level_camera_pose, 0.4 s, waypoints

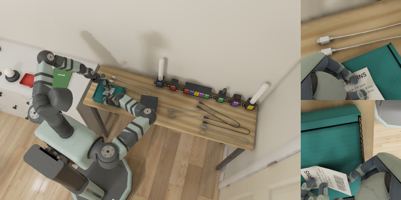R -293 1403 788, -37 28 89, -23 89 -38, 17, tips 11 13 104, 14 48 106, 6 38 52, -9 37 47. L -285 1414 840, 45 70 -56, -17 -54 -82, 6, tips 13 -25 104, 13 -51 104, 5 -36 63, -8 -34 55. Base. Camera 1495, 0 88 47, 100 0 0
R427851447463528589477589462017t500500500i500500500m500500500r500500500 L429854460545570444483446418006t500500500i500500500m500500500r500500500 B500500500

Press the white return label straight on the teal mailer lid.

R426851444463528589477589462017i501499500 L429855460544570444483446418016i497481502r500500499
